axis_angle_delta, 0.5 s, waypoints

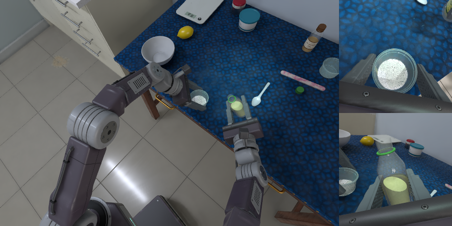R 679 150 106, 64 73 -22, 74 -52 43, 42. L 628 276 34, 50 -35 -79, -57 -82 1, 76. Camera 347 2 774, 18 38 -91, 75 -65 -12

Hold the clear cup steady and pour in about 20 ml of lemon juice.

right position: 2.2 2.8 -1.6; rotation: -0.73 -0.68 0.03 21.1; gripper: 4.0
left position: 0.0 0.0 0.0; gripper: 7.5
